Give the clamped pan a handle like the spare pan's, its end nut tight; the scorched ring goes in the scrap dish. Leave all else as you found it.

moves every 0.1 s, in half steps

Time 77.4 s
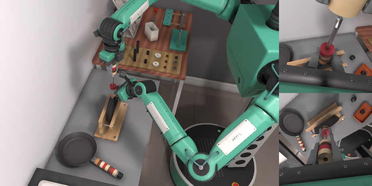C548 R481697454500600500556500583028e537629528 L478726455432557546556500583027e569715356

R502530502
R502532502
R504534500
R504530500
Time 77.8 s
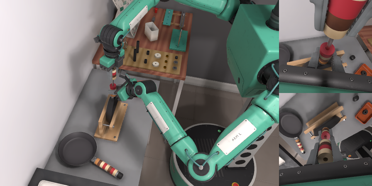C548 R481704454500600500556500583028e536633528 L478726455432557546556500583027e569715356

R504528500
R502524500
R502514500
hold
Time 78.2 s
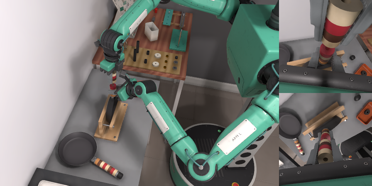C548 R481709454500600500556500583028e535635528 L478726455432557546556500583027e569715356

hold
R502504502
R502502502
R502498502
R502496502
R502498502
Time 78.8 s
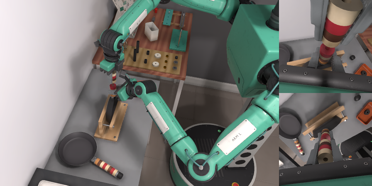C548 R481709454500600500556500583028e535635528 L478726455432557546556500583027e569715356

R502500502
R502504502
R502504500
hold
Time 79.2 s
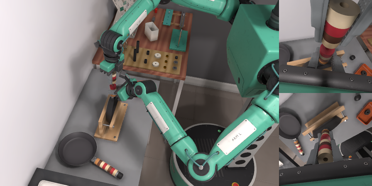C548 R481710454500600500556500583028e535635528 L478726455432557546556500583027e569715356

hold
hold
R502508502
R502520502 L504496500500500500521
R502528500
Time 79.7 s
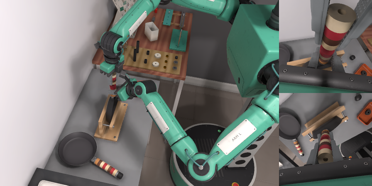C548 R481712454500600500556500583028e535637528 L478726455432557546556500583033e569715356

R502530500e498514490
R502524502 L502498500
R502514502 L502498498
R502506500 L512498494
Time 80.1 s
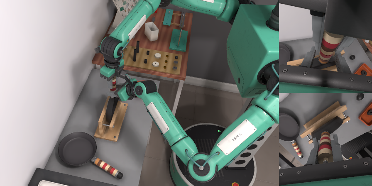C548 R481718454500600500556500583028e534638527 L479726454432558546556500583048e569715356

R502500500500500500515 L524496488e516508488
L540492478
R504496502 L552486470500500500540
R504486502 L558470464500500500540
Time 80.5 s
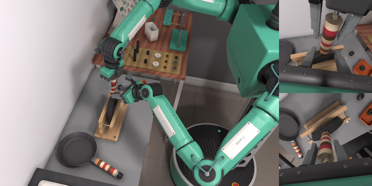C548 R481718454500600500556500583043e534639527 L486725450432557546556500583052e575715350

R502468502 L560452462500500500540
R502440502 L558442464500500500536
R502416502 L554440470
R504410502 L538454478
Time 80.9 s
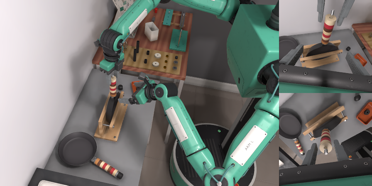C548 R480706454500600500556500583043e536633528 L499713441432557546556500583110e580710339

R502418504 L522472488
R498444512500498500500 L510486496
R494476524500494500500
R488510542500490500500
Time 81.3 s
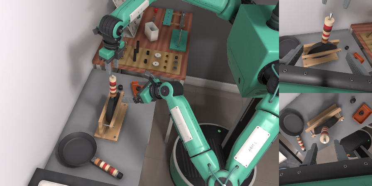C548 R480694456500600500554500584043e537627529 L502710439432557546556500583110e581708337

R482536558500486500500
R478554570500482500500
R477562578500480500500
R479568580500478500500
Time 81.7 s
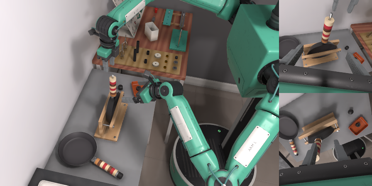C548 R475705470500600500543500590043e536634539 L501710439432557546556500583110e581708337

R481570580500478502506
R489574576500478502500
R498578570500476500500
R506582566500476500500
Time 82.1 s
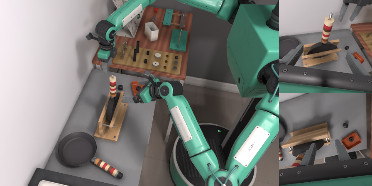C548 R472722486500600500526500597049e536643550 L501710439432557546556500583110e581708337

R514584560500476500500e504542538
R524588554500476500500e506540536
R532590550500476500500e508540536
R536588546500478500500
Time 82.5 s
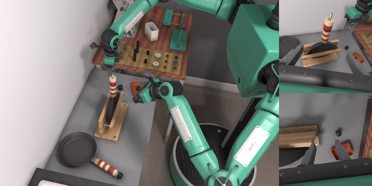C548 R476742499500600500508500600049e538651560 L501710439432557546556500583110e581708337

R538588542500478500500
R538590540500478500500
R538590540500478500500
R532586534500480502500
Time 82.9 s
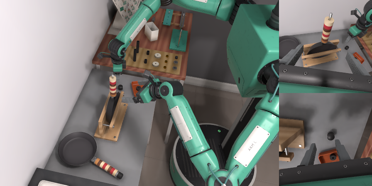C548 R484762508501600500490500600049e540661567 L501710440432557546556500583110e581708337

R524580524500486502500
R514560512
R506536504500498500500
R502516500
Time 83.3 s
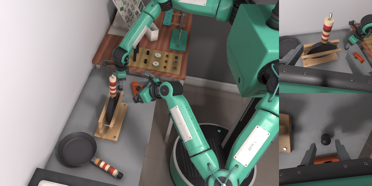C548 R487776511500600500484500599049e541668568 L501710440432558546556500583110e581708337

hold
hold
hold
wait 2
R500498500
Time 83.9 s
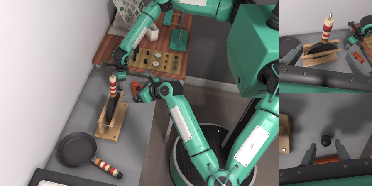C548 R487776511500600500484500599049e541669567 L501710440432557546556500583110e581708337

hold
hold
hold
R502508500500500500494
R502518502
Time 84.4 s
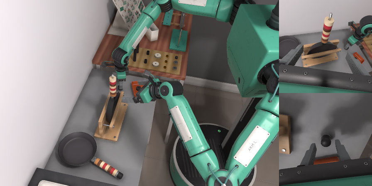C548 R487777511500600500484500599043e541669567 L501710440432557546556500583110e581708337

R502530502
R502536502
R502530500e494520480
R502520500
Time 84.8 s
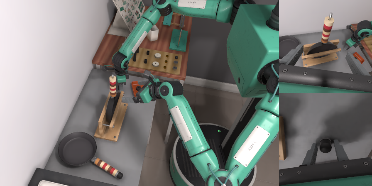C548 R487784511500600500484500599043e541674565 L501710440432558546556500583110e581708337

R502508500
R502502500500500500460
R502498500500500500460
R502498500500500500466
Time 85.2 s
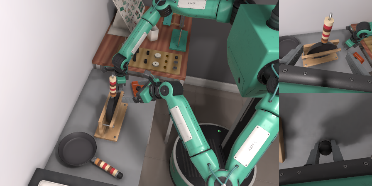C548 R487786511500600500484500599028e540674564 L501710440432557546556500583110e581708337

hold
R502496502
R502484502
R502468500500498502500
R500440496500490502500
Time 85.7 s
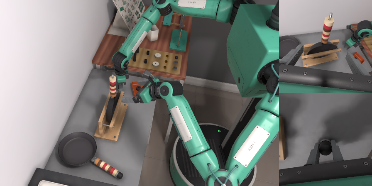C548 R487783511500600500483500599028e541672565 L501710440432557546556500583110e581708337

R498418492500478500500
R494404482500456498500
R490400472500430498500
R488404468500414500500
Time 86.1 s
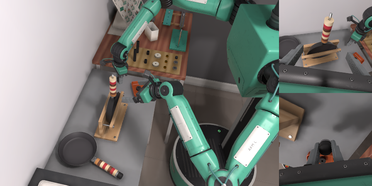C548 R485763508500600500451500587028e541662568 L501710440432557546556500583110e581708337

R486408464500408500500
R486408462500404500500e492460478
R488408460500402500500
R490410460500404500500
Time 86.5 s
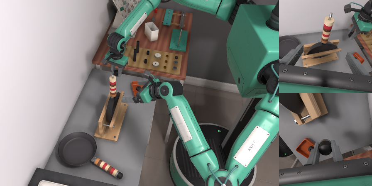C548 R482743499500600500406500534028e540653564 L501710440432557546556500583110e581708337

R490410456500404500500
R492414452500404500500
R494414446500402500500
R498418442500404500500e490472456
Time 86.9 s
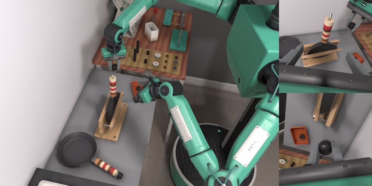C548 R480724488501600500408500461028e538647558 L501710440432557546556500583110e581708337

R500418440500404502500e490470452
R504418436500404502500e490474448
R506420430500404500500e490480442
R504422428500402500500e490482436
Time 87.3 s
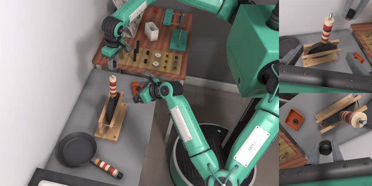C548 R480706474500600500457500410028e536640548 L501710439432557546556500583110e581708337

R506424428500404500500e492480432
R506426430500408500500
R506432438500416502500
R506448452500434502500
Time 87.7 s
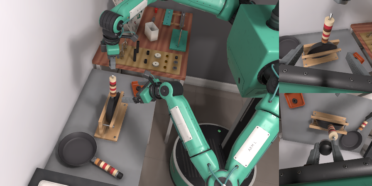C548 R480692460501600500518500402028e535635535 L501710439432557546556500583110e581708337

R504466468500452500500
R504490482500472500500
R502508494500488500500
hold
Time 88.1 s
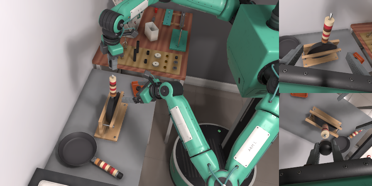C548 R481688453500600500548500412028e535635529 L501710439432557546556500583110e581708337

R502502502
hold
hold
hold
